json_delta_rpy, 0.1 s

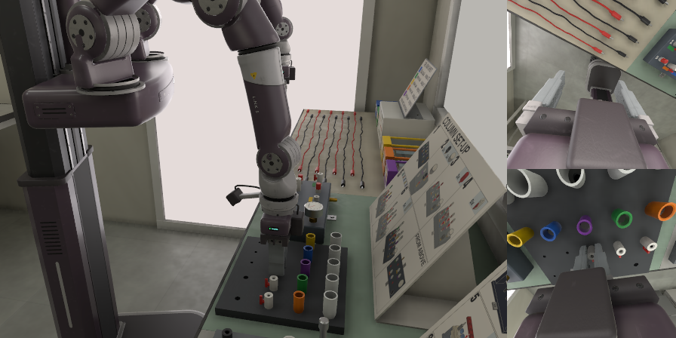R 378 -362 815, 1 -1 -100, -28 -96 1, 14. L 444 219 984, 0 0 -100, 0 -100 0, 94. Base. Camera 294 -1039 1297, 5 92 -38, 100 -6 -1

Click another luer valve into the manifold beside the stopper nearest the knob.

{"right": {"position": {"x": 0.5, "y": -0.2, "z": 6.5}, "grip": 0.00}}
